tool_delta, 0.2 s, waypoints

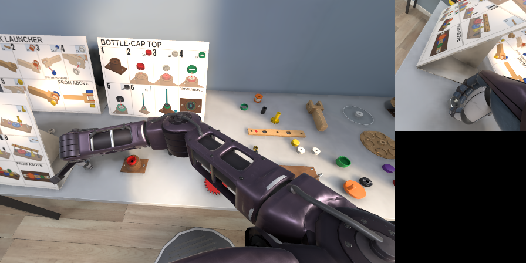R -380 503 249, 0 100 0, -85 0 53, 15, tips 13 24 104, 20 54 106, 5 50 105, -8 33 50, -18 33 45. Base. Head -16 52. Camera 520, 0 79 62, 100 0 0

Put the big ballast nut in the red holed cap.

R493490469500500495485t501510497i499493498m500497499r500501499l500500499 B500500500
